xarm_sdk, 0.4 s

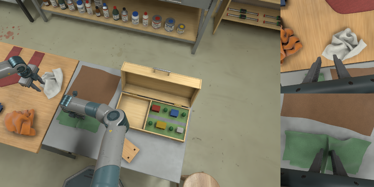R 538 129 16, 0 0 -100, 1 -100 0, 28. L 638 409 129, 0 0 -100, 100 0 0, 43. Base. Camera 268 -339 1265, 39 10 -92, 25 -97 0
right.set_servo_cartesian([538.5, 128.9, 15.7, 179.8, 0.3, 0.3])
right.set_gripper_position(184)
left.set_servo_cartesian([638.5, 409.4, 129.2, -179.8, 0.1, 89.9])
left.set_gripper_position(285)
base.move(0.0, 0.0, 0.0)

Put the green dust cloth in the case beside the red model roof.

right.set_servo_cartesian([538.2, 129.2, 11.5, 180.2, 0.1, 0.1])
right.set_gripper_position(263)
base.move(-0.1, 0.1, 0.0)
